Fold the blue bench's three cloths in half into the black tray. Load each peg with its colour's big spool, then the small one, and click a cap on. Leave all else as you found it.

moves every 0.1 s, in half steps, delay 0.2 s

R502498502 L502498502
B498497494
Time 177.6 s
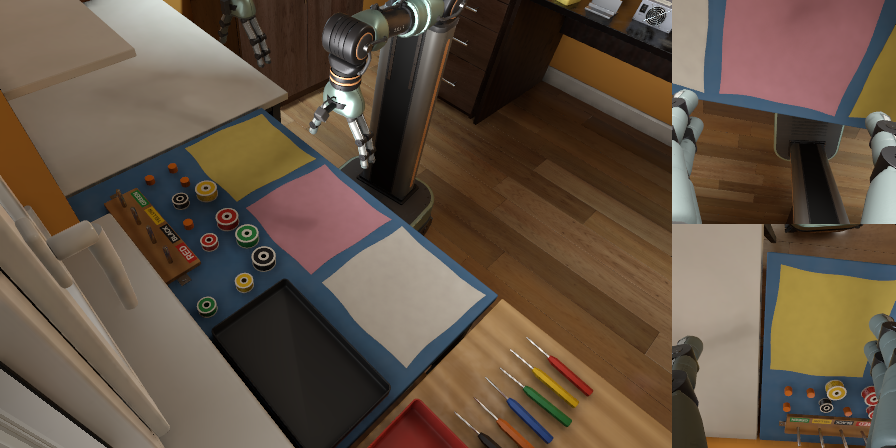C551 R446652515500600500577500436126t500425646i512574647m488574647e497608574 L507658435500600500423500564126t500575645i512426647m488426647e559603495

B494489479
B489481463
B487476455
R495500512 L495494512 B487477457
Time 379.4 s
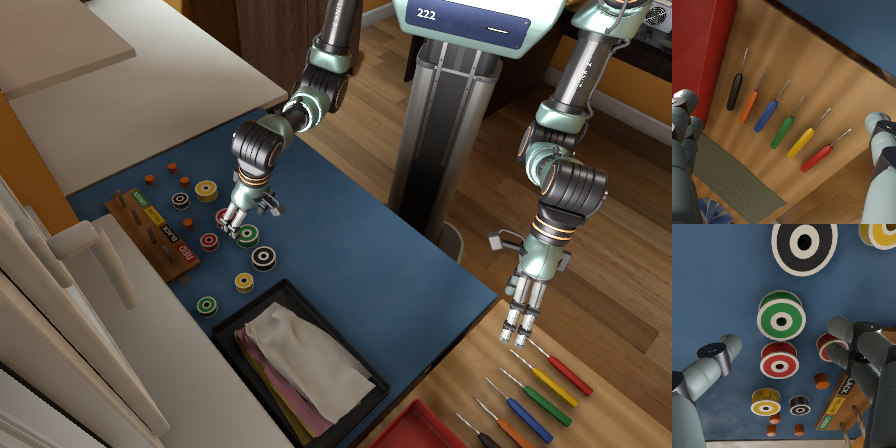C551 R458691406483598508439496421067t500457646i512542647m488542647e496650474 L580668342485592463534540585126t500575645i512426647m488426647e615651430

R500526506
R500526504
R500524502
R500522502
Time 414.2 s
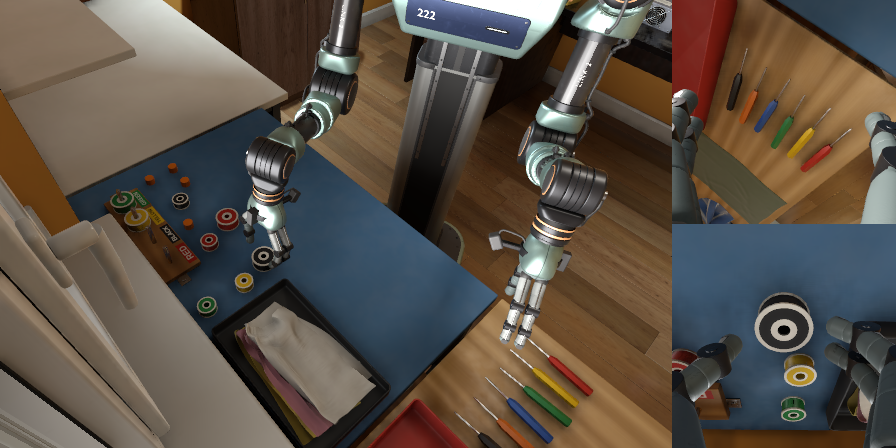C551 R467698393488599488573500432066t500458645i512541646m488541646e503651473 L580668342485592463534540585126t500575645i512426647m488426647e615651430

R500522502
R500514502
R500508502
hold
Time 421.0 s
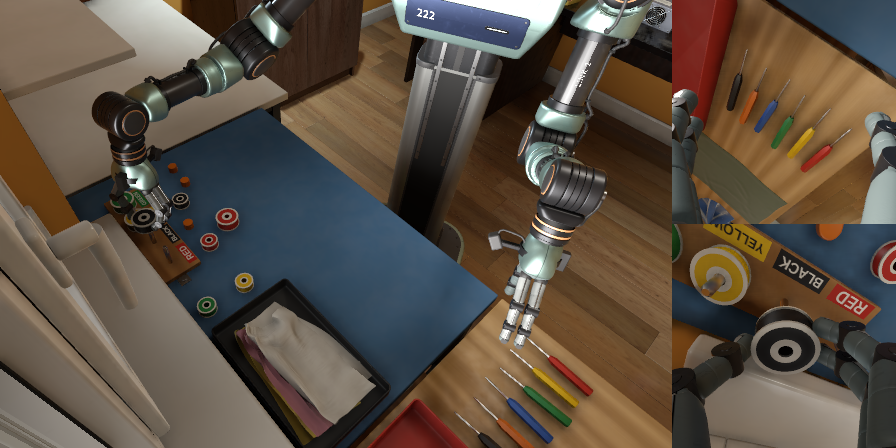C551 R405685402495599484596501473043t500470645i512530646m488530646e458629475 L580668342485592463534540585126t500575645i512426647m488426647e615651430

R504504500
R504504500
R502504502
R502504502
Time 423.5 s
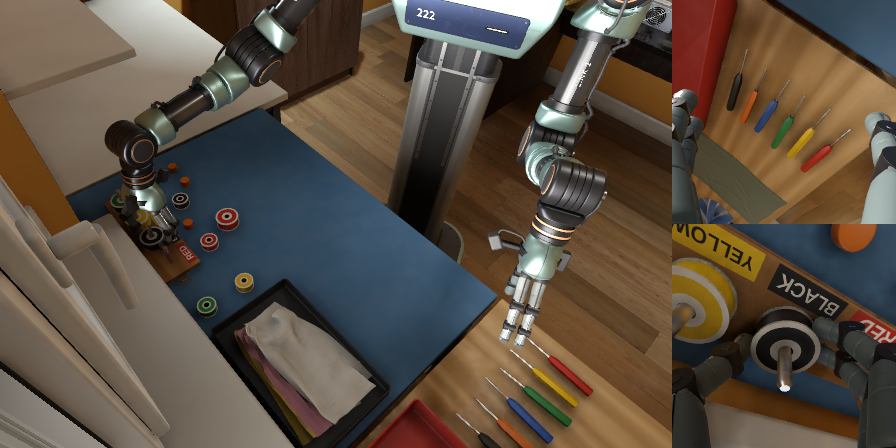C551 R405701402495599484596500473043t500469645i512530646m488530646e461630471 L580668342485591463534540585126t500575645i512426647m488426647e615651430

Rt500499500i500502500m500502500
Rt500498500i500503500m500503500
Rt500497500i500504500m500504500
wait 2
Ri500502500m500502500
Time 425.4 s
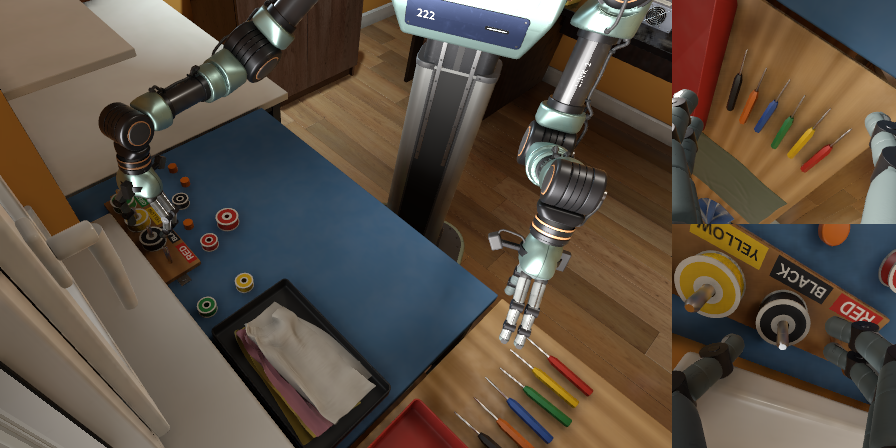C551 R406690403495599484596501473063t500459645i512540646m488540646e459630475 L580668342485592463534540585126t500575645i512426647m488426647e615651430

R553494525502500498500
R564500528504502498500
R570500530504502498500
R568502530502502498500
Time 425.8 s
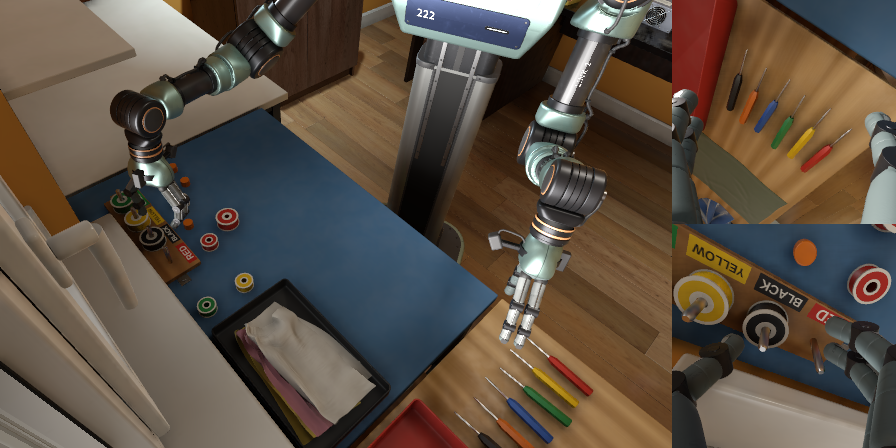C551 R413686406495599484596500473063t500459645i512540646m488540646e459633482 L580668342485592463534540585126t500575645i512426647m488426647e615651430

R564504530
R562510530500502500500
R558516528498502500500
R558522528
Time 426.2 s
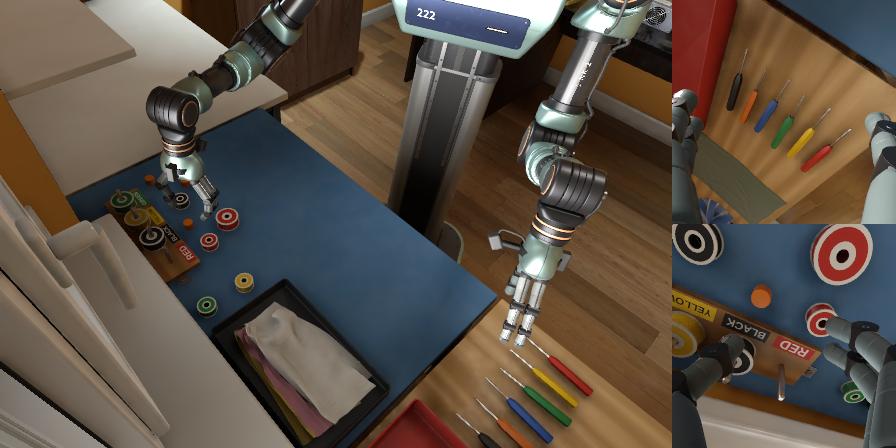C551 R428687413496599486596500471063t500459645i512540646m488540646e463637493 L580668342485592463534540585126t500575645i512426647m488426647e615651430

R556524528496500500500
R543520521
R527512514498502500500
R512504507
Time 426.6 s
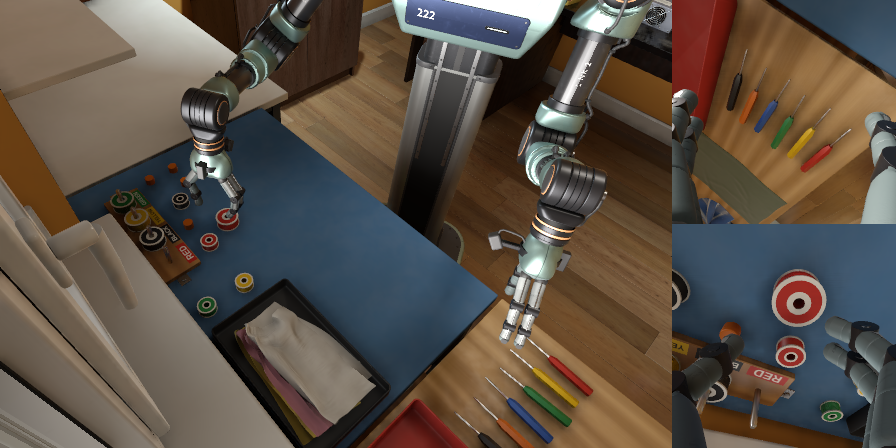C551 R440692418495599484595500470063t500459645i512540646m488540646e468640503 L580668342485592463534540585126t500575645i512426647m488426647e615651430

hold
hold
hold
hold
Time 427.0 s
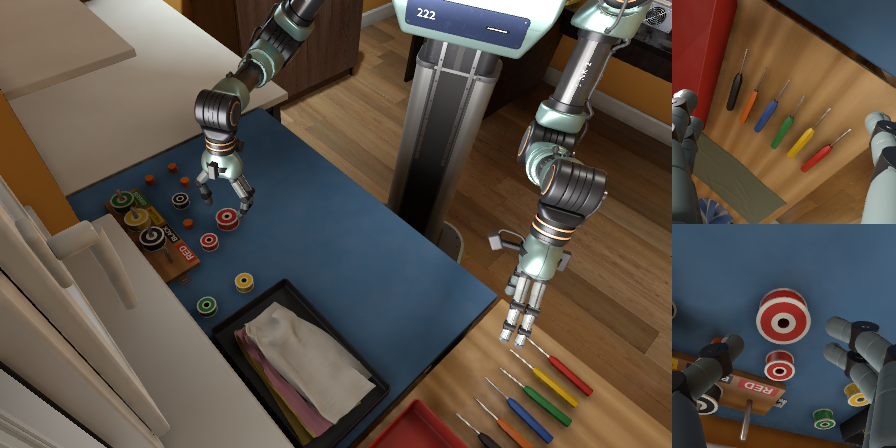C551 R443694420495599484595500469063t500459645i512540646m488540646e470641505 L580668342485592463534540585126t500575645i512426647m488426647e614651430

hold
R500498500
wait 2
R502498502
hold
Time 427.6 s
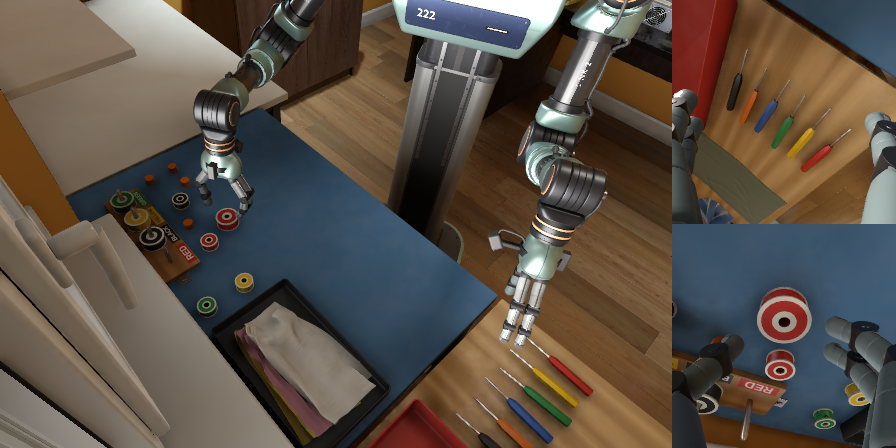C551 R443694420495599484595500470063t500459645i512540646m488540646e470641505 L580668342485592463534540585126t500575645i512426647m488426647e615651430

R502502502
R502506502
R502514502
R502520502
R502524502
R502522500
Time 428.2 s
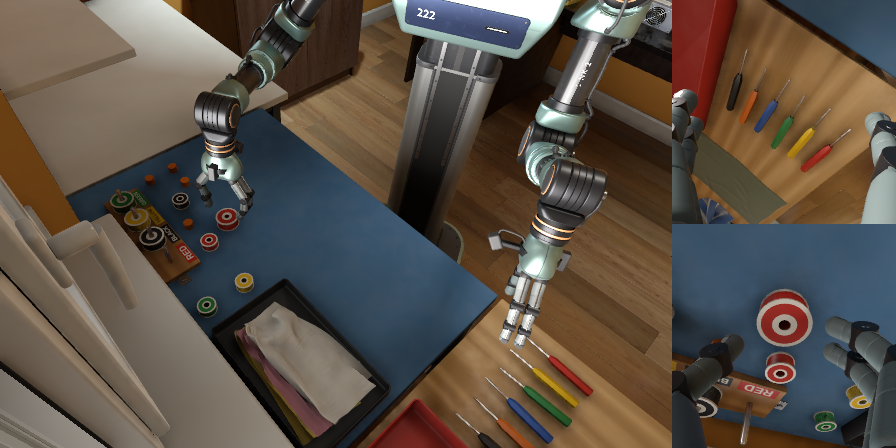C551 R443695420495599484595500469063t500459645i512540646m488540646e471641505 L580668342485592463534540585126t500575645i512426647m488426647e615651430

R502522502
R502522502
R502516502
R502508500
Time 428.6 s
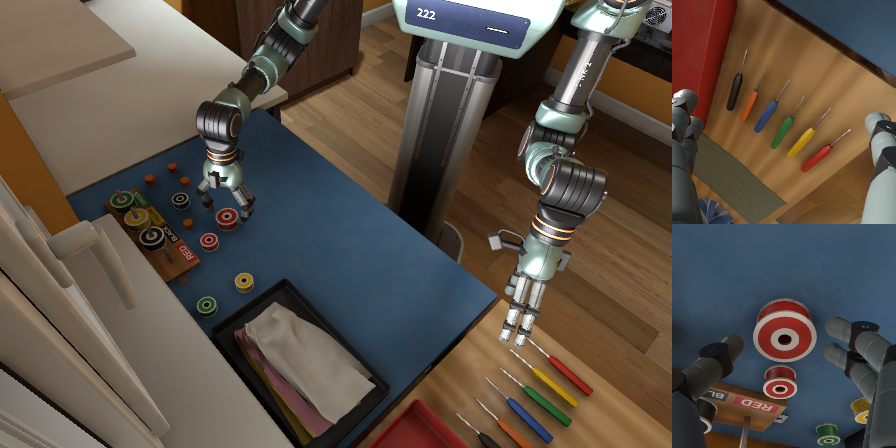C551 R443701420495599484595500469063t500459645i512540646m488540646e473643505 L580668342485592463534540585126t500575645i512426647m488426647e615651430

hold
R500500500
hold
R502498502
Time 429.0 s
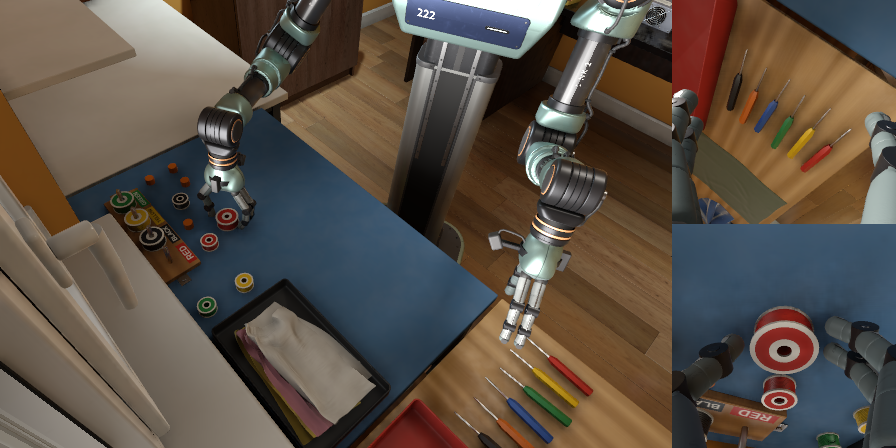C551 R443704420495599484595500470063t500459645i512540646m488540646e475644504 L580668342485592463534540585126t500575645i512426647m488426647e615651430

Rt500504500i500496500m500496500
Rt500505500i500495500m500495500
Rt500505500m500495500
Rt500505500i500495500m500495500
Rt500505500i500495500m500495500
Rt500505500i500495500m500495500
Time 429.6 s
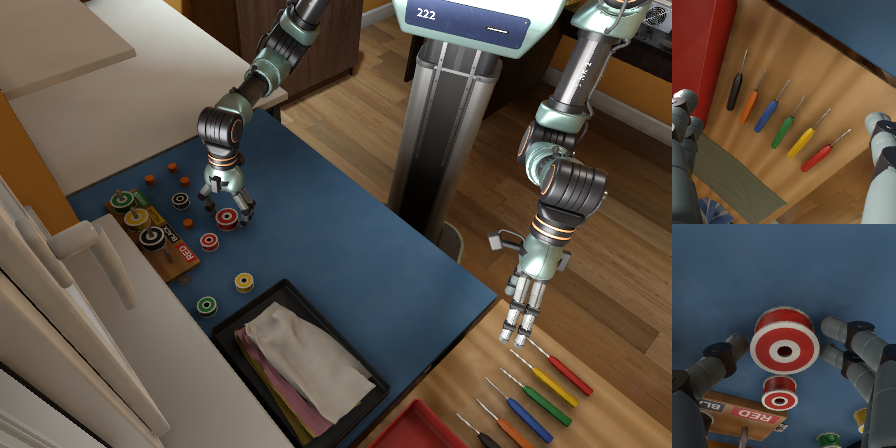C551 R443704420495599484595500470056t500463645i512536646m488536647e475644504 L580668342485591463534540585126t500575645i512426647m488426647e615651430

Rt500505500i500495500m500495500
Rt500499500i500495500m500495500
Rt500499500i500499500m500501500
Rt500507498i500496499m500496499
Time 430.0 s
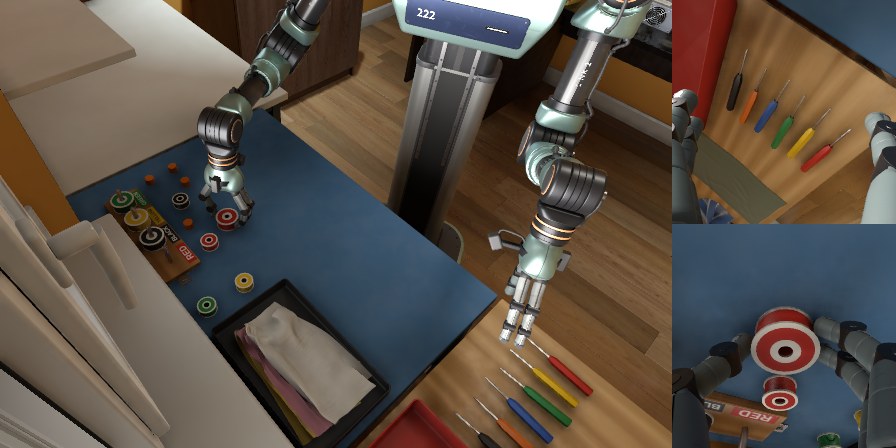C551 R443704420495599484595500470047t500467646i512530647m488531647e475644504 L580668342485591463534540585126t500575645i512426647m488426647e615651430

Rt500515496i500493498m500492498
Rt500519495i500489497m500487497
Ri500488497m500487497
Rm500486497
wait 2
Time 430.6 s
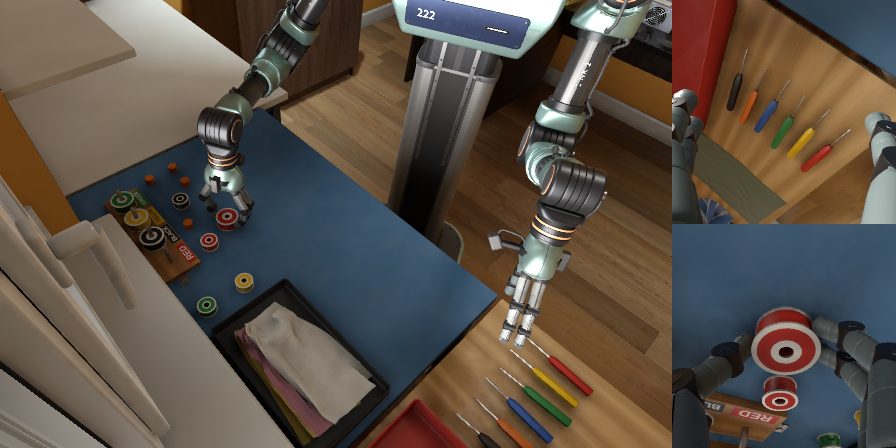C551 R443704420495599484595500469043t500470645i512530646m488531646e475644504 L580668342485592463534540585126t500575645i512426647m488426647e615651430

R502492500
R500484500
R500472500
R500462500
R500458500
R496462496
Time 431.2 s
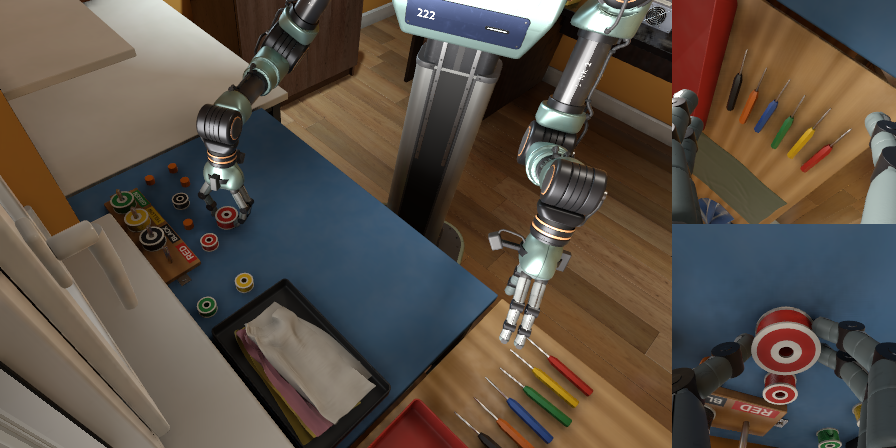C551 R443701420495599484595500469043t500470645i512530646m488531646e474643504 L580668342485592463534540585126t500575645i512426647m488426647e615651430

R489462485502498500500
R482462475
R474464464504498498500
R468468460504498498500
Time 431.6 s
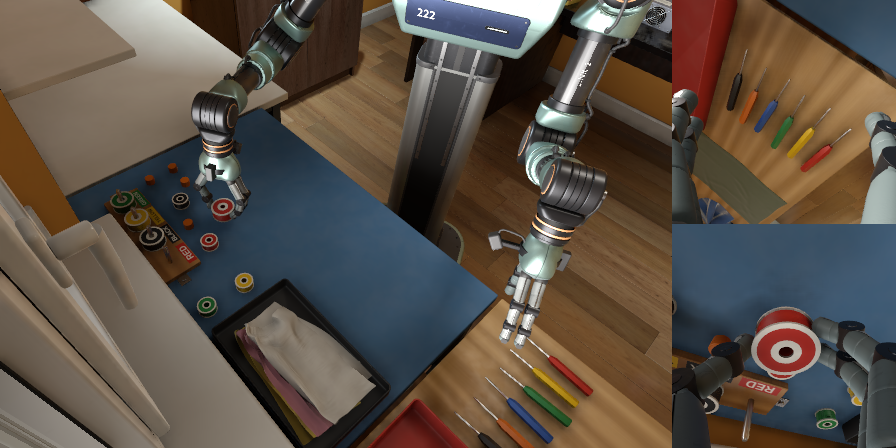C551 R442693419495599484595500470043t500470645i512530646m488531646e470641503 L580668342485591463534540585126t500575645i512426647m488426647e615651430

R467472456
R467476458502498500500
R468482460
R467482458500498502500
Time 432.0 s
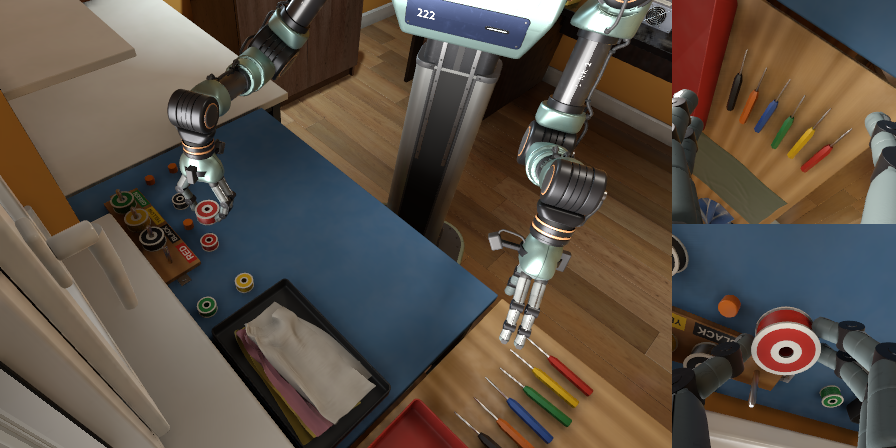C551 R435687410496599486596499471043t500470645i512530646m488531646e467640491 L580668342485592463534540585126t500575645i512426647m488426647e614651430

R467486458
R468490460498498502500
R468494462
R470496468498500502500
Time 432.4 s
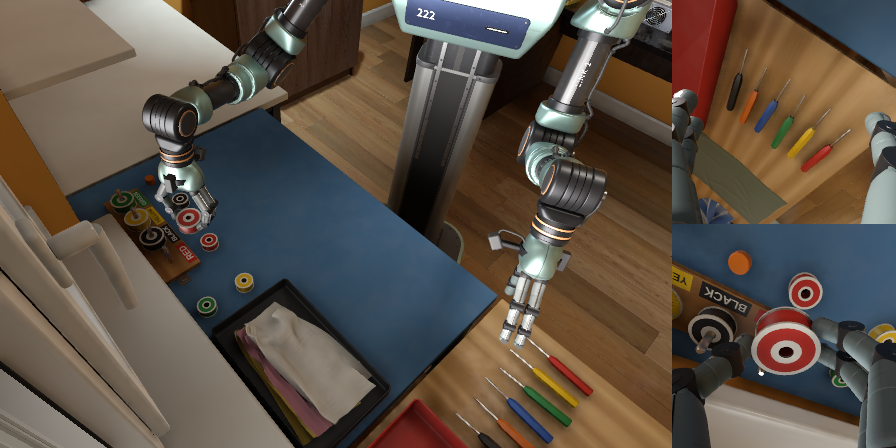C551 R427684401497599487596500473043t500470645i512530646m488531646e466637478 L580668342485591463534540585126t500575645i512426647m488426647e614651430

R472498470496500502500
R474500474494500502500
R481502481
R487502487
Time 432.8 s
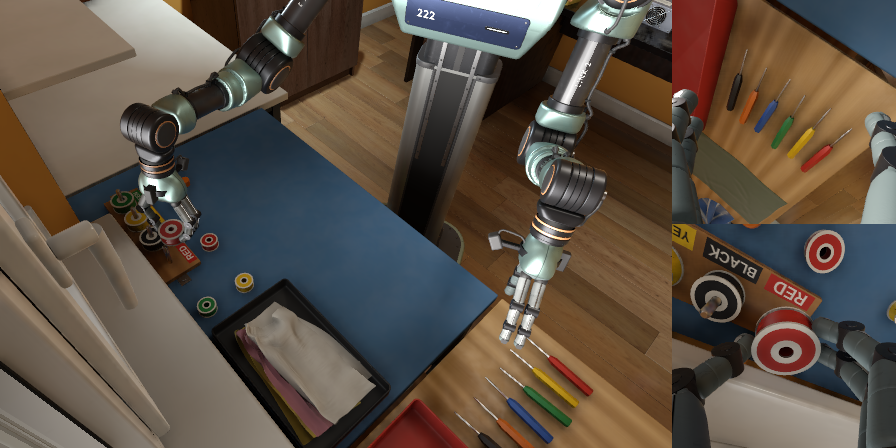C551 R420683393496599485596500473043t500470645i512530646m488531646e465633469 L580668342485591463534540585126t500575645i512426647m488426647e615651430

R493500492
R498500498
R500498500
hold
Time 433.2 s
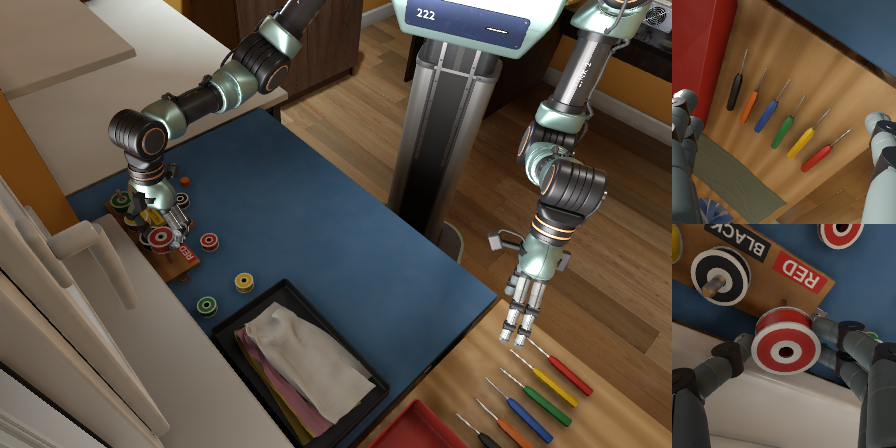C551 R417685389496599484596499473043t500470645i512530646m488531646e464631465 L580668342485591463534540585126t500575645i512426647m488426647e615651430

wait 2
R502498502
R504500502
R504502504
R502504502
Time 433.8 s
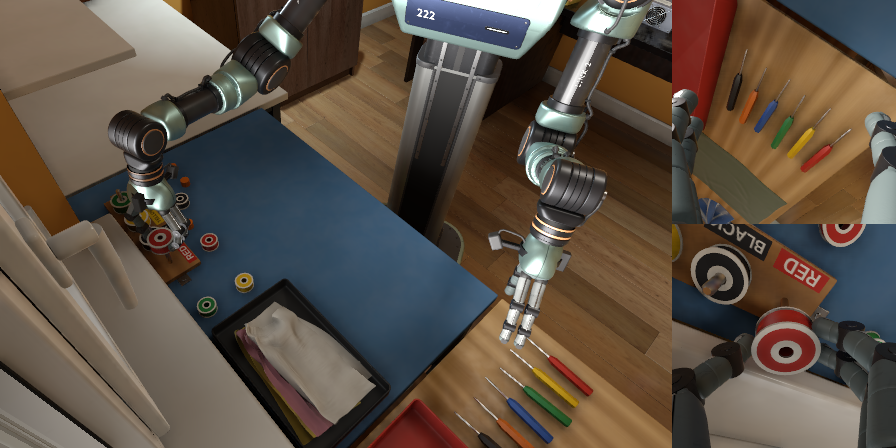C551 R417685389496599484596500473043t500470645i512530646m488531646e464631465 L580668342485592463534540585126t500575645i512426647m488426647e615651430

R502504502
R502504502
R502504502
R502504502
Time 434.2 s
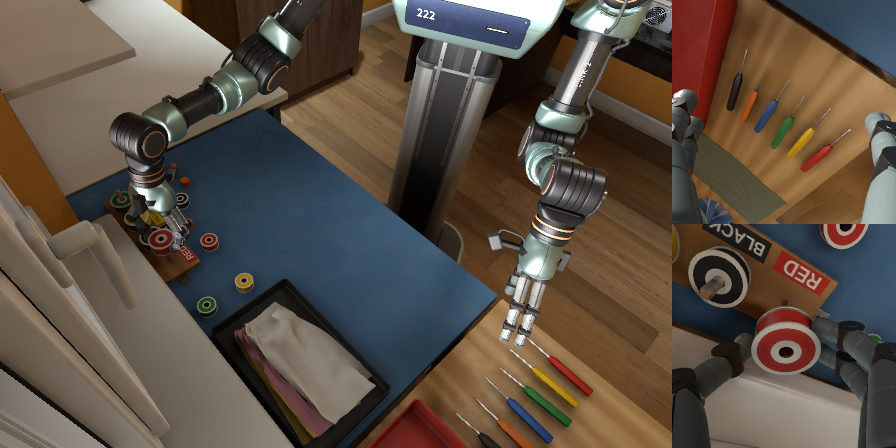C551 R417686389496599484596500473043t500470645i512530646m488531646e465631465 L580668342485592463534540585126t500575645i512426647m488426647e615651430

R502504500
R502506502
R502504502
hold
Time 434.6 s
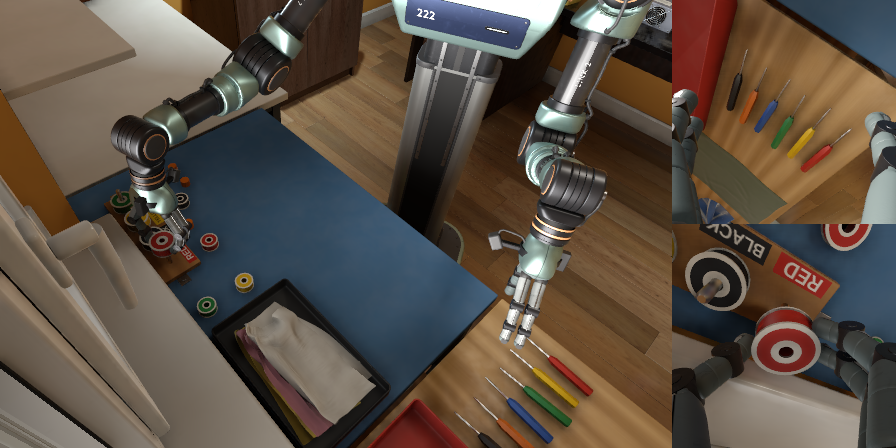C551 R417688390496599484596500473043t500470645i512530646m488531646e465631465 L580668342485591463534540585126t500575645i512426647m488426647e615651430

hold
hold
R502502500
R502508500
R502516502
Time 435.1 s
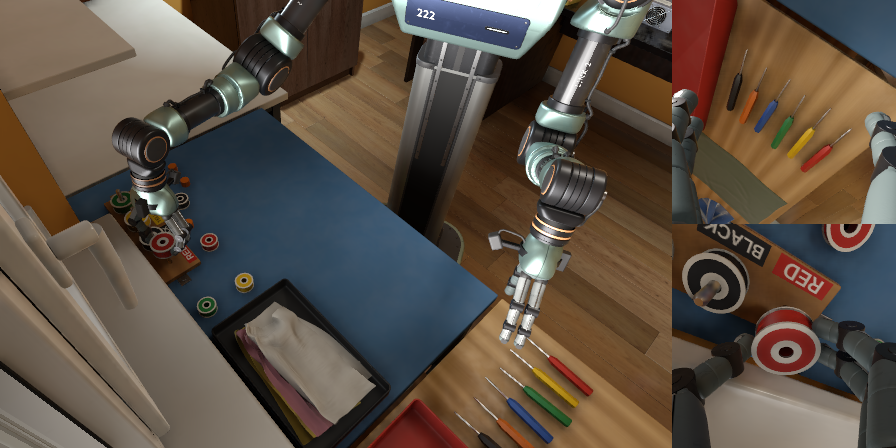C551 R417689390496599484596500473043t500470645i512530646m488531646e465632465 L580668342485592463534540585126t500575645i512426647m488426647e615651430

R502522502
R502526502
R502524502
R504526502
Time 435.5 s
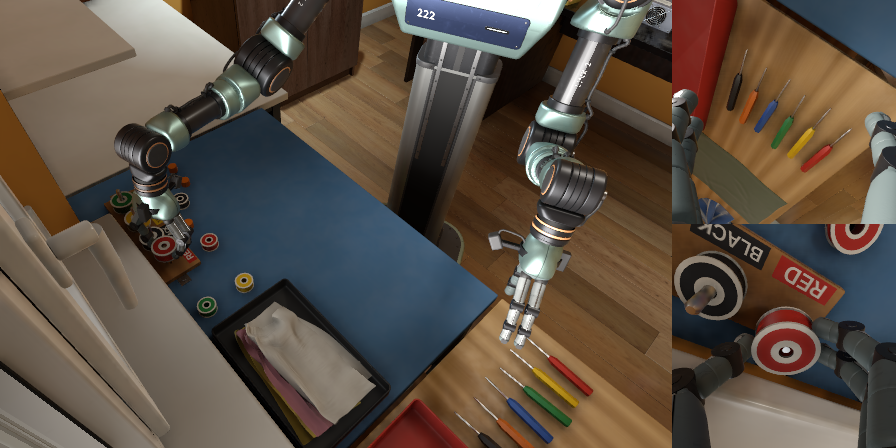C551 R417693390496599484596500473043t500470645i512530646m488531646e466632464 L580668342485592463534540585126t500575645i512426647m488426647e615651430

R504524500
R502518500
R502510502
R502504502
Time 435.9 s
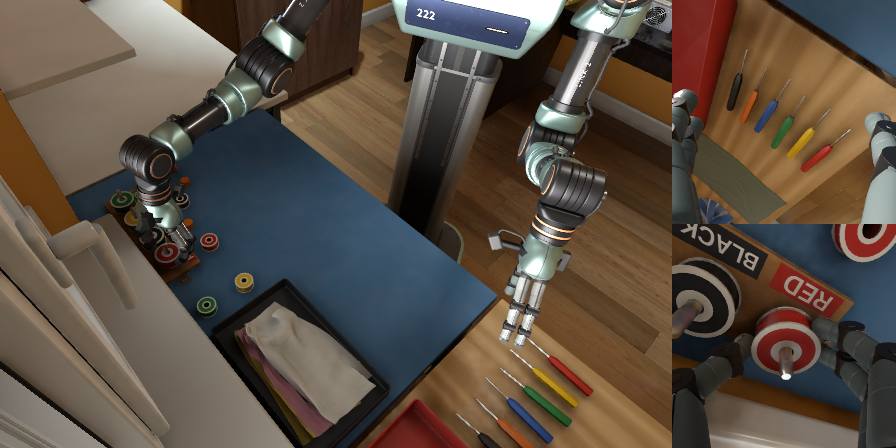C551 R417699390496599484596500473043t500470645i512529646m488531646e467632463 L580668342485592463534540585126t500575645i512426647m488426647e615651430

hold
hold
hold
Rt500508499i500494499m500493499
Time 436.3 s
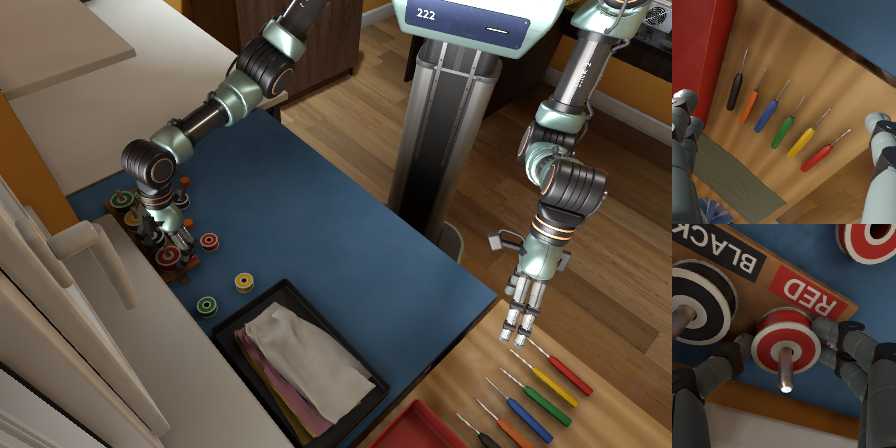C551 R417701389496599484596500473043t500470645i512529646m488531646e467632462 L580668342485591463534540585126t500575645i512426647m488426647e615651430

Rt500501500i500499500m500500501
Rt500499500i500502500m500502500
Rt500498500i500503500m500503500
Rt500497500i500504500m500504500
Rt500497500m500503500
hold
Rt500498500i500502500
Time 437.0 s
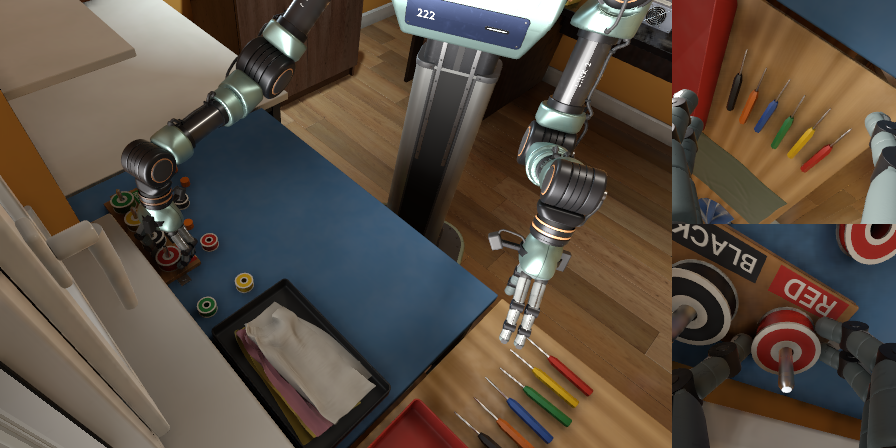C551 R417701389496599484596500473051t500466645i512533646m488535647e467632462 L580668342485592463534540585126t500575645i512426647m488426647e615651430

hold
hold
Rt500499500
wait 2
R502492502t500498500i500502500m500502500
R502484502
R502474502
R502464502
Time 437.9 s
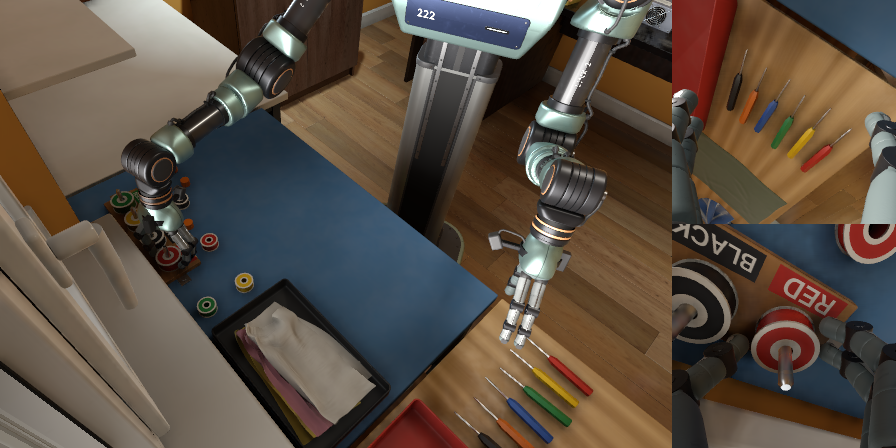C551 R417700389496599484596500473056t500463645i512536646m488536647e467632462 L580668342485592463534540585126t500575645i512426647m488426647e615651430

R502456500
R506456500
R510454497
R516458493
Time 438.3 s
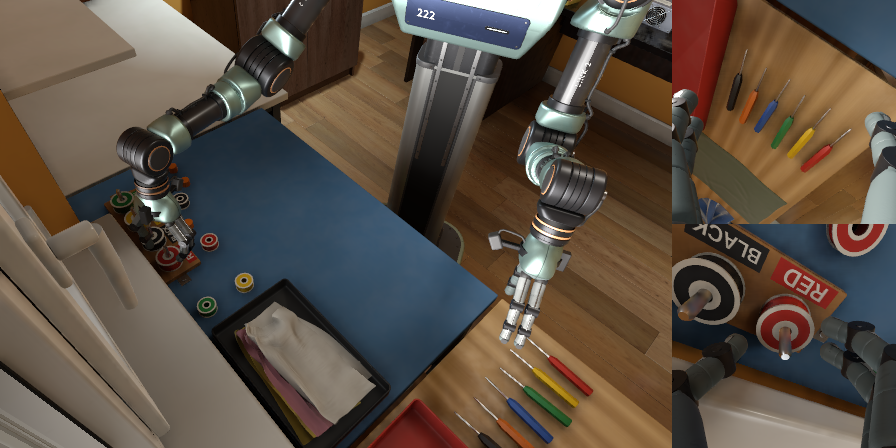C551 R417693389496599483596500473058t500462645i512537646m488537647e466632464 L580668342485592463534540585126t500575645i512426647m488426647e615651430

R523472483500502500500
R532488474502504500500
R539496460504506498500
R545498449504508498500
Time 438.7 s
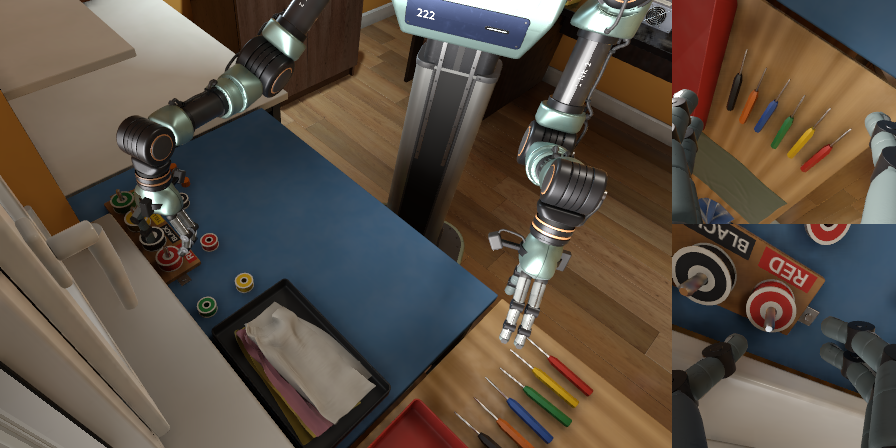C551 R421686387495599484596500472058t500462645i512537646m488537647e466632464 L580668342485591463534540585126t500575645i512426647m488426647e615651430

R549500447504508500500
R547502449502508500500
R543506455500508500500
R541512454498508502500
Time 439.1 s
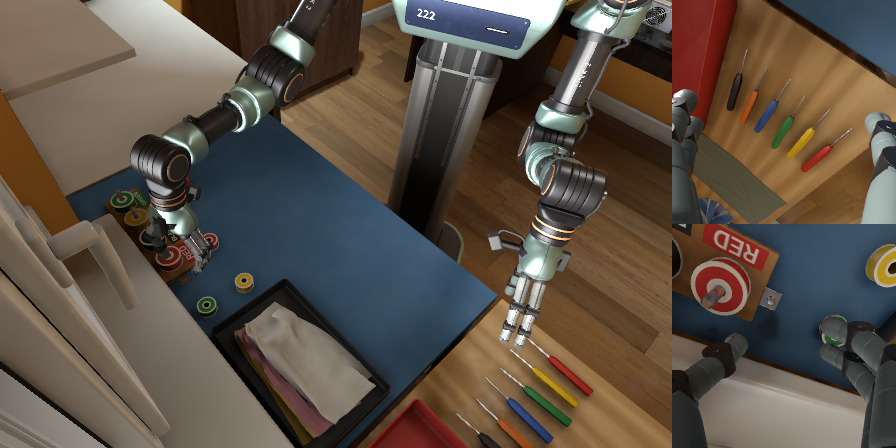C551 R430686376495599487594500467058t500462645i512537646m488537647e473631454 L580668342485592463534540585126t500575645i512426647m488426647e614651430

R539520454496508502500
R535524456496506502500
R526520468496504502500
R517512481496502502500
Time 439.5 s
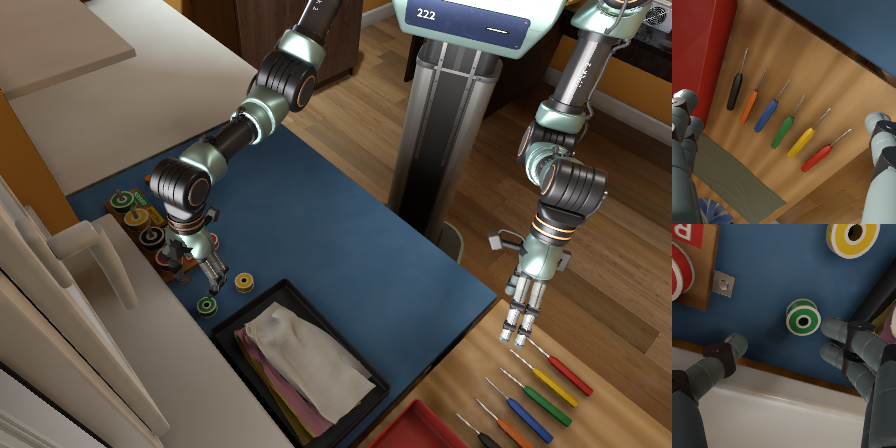C551 R438690366494599486592500461058t500462645i512537646m488537647e479628446 L580668342485591463534540585126t500575645i512426647m488426647e615651430

R508504495
R504498500
hold
hold
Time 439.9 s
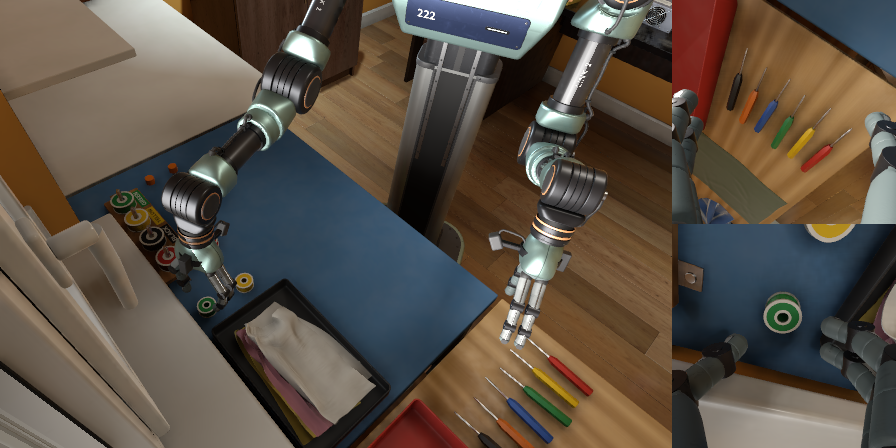C551 R441693362493598484592500460058t500462645i512537646m488537647e481627442 L580668342485591463534540585126t500575645i512426647m488426647e615651430

R502500502t500505500i500495500m500495500
R500504502
R500512504t500505500m500495500
R500516504i500498500
R502520504t500508499i500494500m500494499
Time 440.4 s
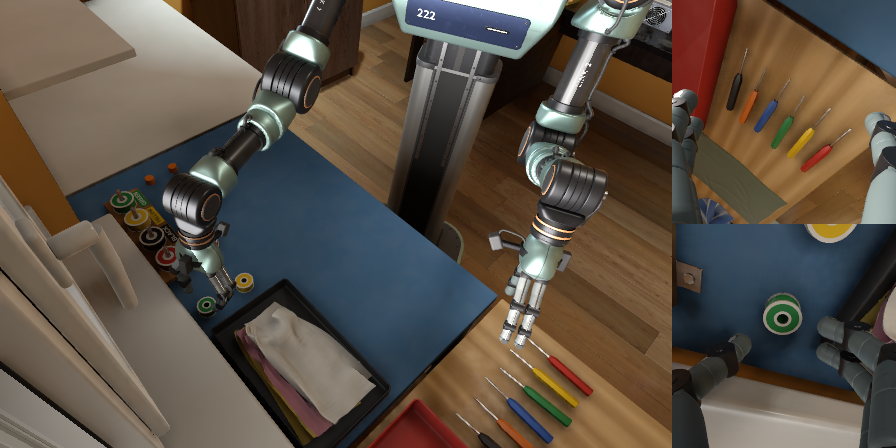C551 R441694362493598484592500460050t500466645i512533646m488534647e481627442 L580668342485592463534540585126t500575645i512426647m488426647e615651430

R502518502t500503500i500498500m500497499
R502520504t500500501m500499500
R502520504i500502500m500502500
R502520504t500498500
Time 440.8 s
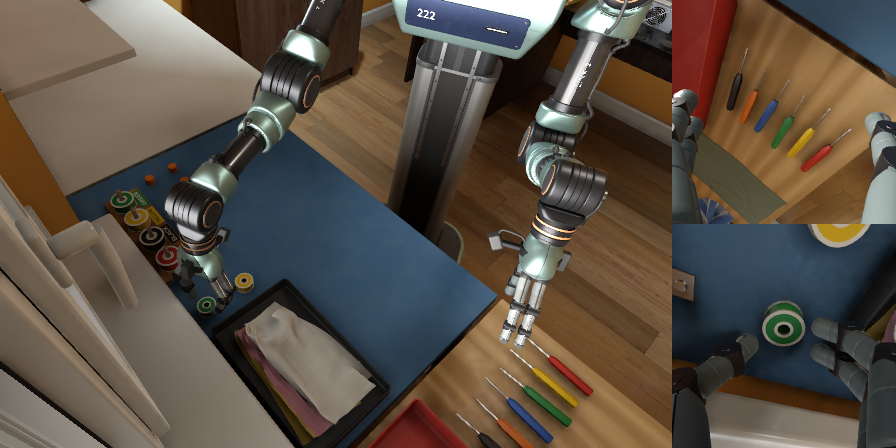C551 R441698362493598484592500460041t500471645i512529646m488529646e481626442 L580668342485591463534540585126t500575645i512426647m488426647e615651430

R500518504m500501500
R500512504
R502506502
R502502502
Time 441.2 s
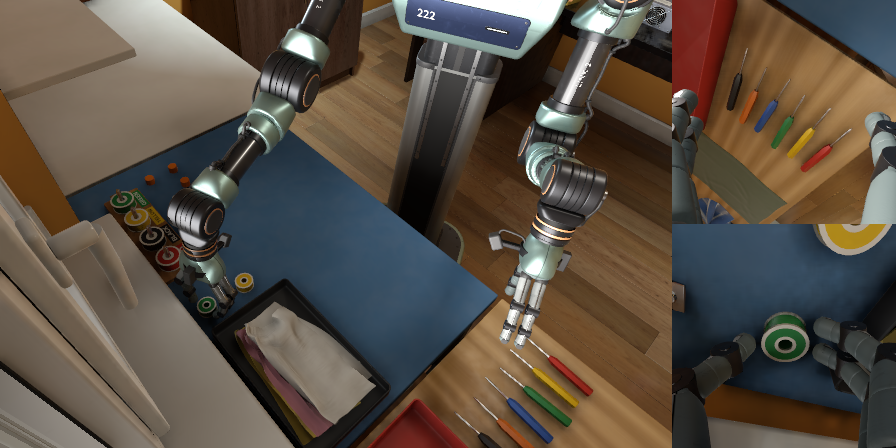C551 R441703363493599484592500460045t500468645i512531646m488531646e481625440 L580668342485591463534540585126t500575645i512426647m488426647e615651430

hold
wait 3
R502496504
hold
hold
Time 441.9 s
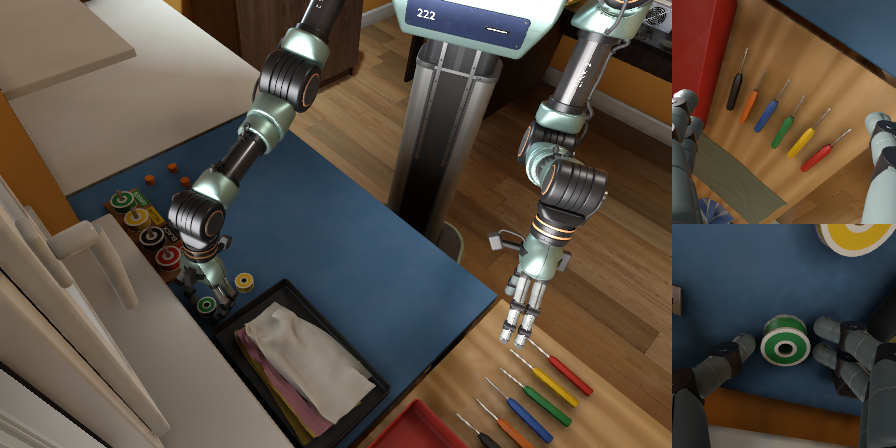C551 R441704363493598484592500460045t500468645i512531646m488531646e481624440 L580668342485592463534540585126t500575645i512426647m488426647e615651430

hold
Rt500505500i500496500m500495500
hold
Ri500496500
Rt500505500i500496500m500496500
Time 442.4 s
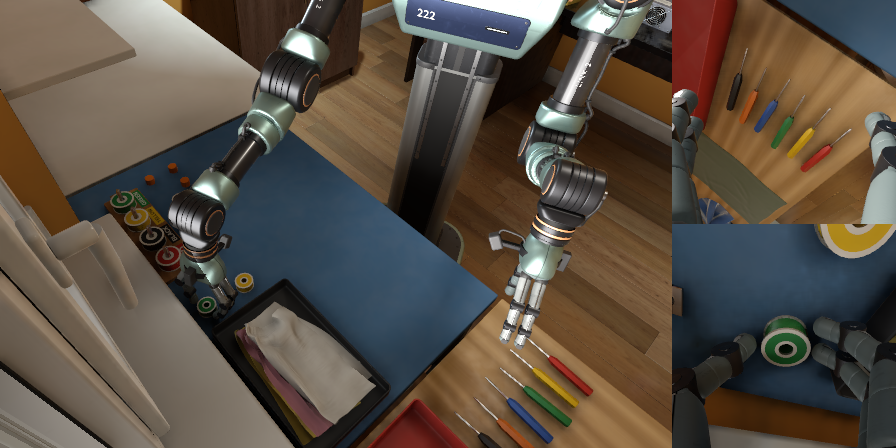C551 R441704363493598484592500460042t500470645i512530646m488529646e481625440 L580668342485592463534540585126t500575645i512426647m488426647e615651430

R502498504t500505500i500496500m500496500
Ri500496500m500496500
Rt500499500i500496500m500501500
Ri500496500
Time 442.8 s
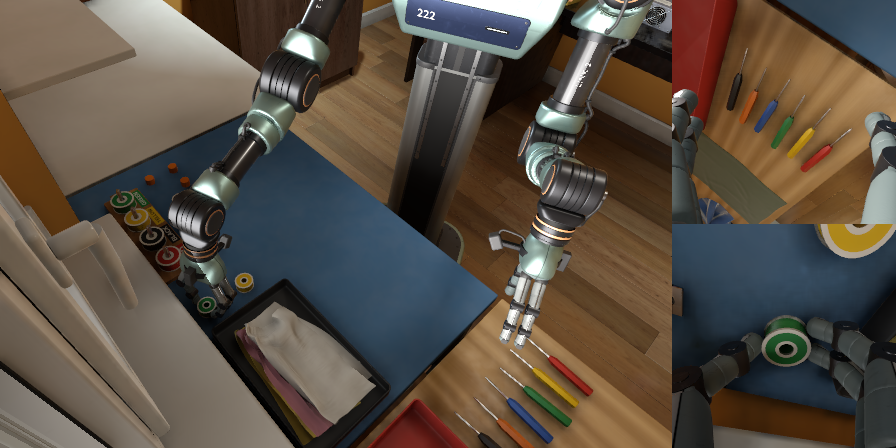C551 R441704363493598484592500460033t500475646i512525646m488525647e481625440 L580668342485592463534540585126t500575645i512426647m488426647e615651430

Rt500504499i500499500m500497499
Rt500510497i500495498m500492498
Rt500511497i500495498
Rt500508498
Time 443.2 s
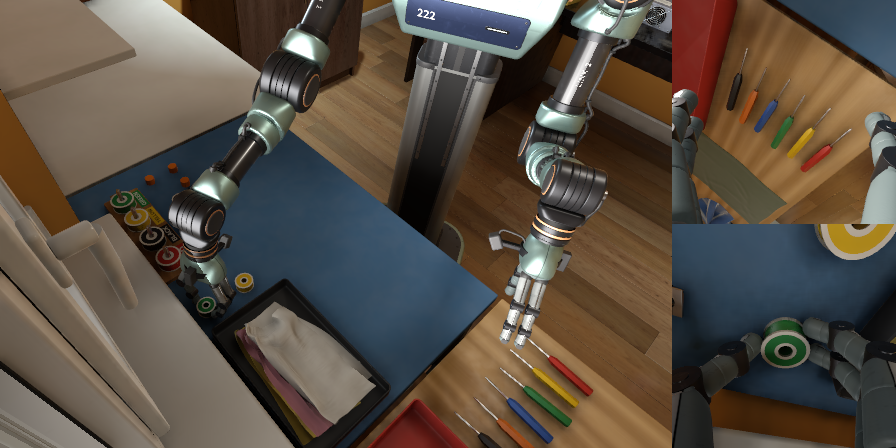C551 R441704363493598484592500460032t500475645i512523646m488525646e481625440 L580668342485592463534540585126t500575645i512426647m488426647e615651430

Rt500509498i500495499m500491498
Rt500510497i500493499m500490498
hold
Rt500511496i500493498
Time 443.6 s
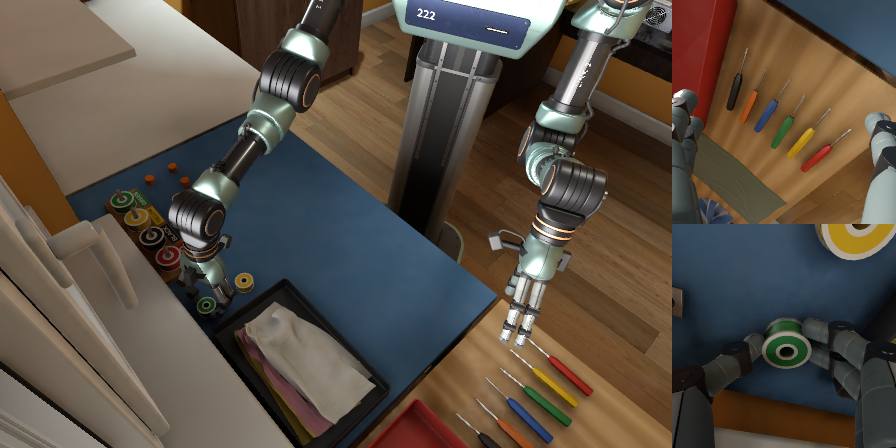C551 R441704363493598484592500460029t500477645i512522646m488525646e481625441 L580668342485592463534540585126t500575645i512426647m488426647e615651430

hold
R502492502
R502488502
R502478504
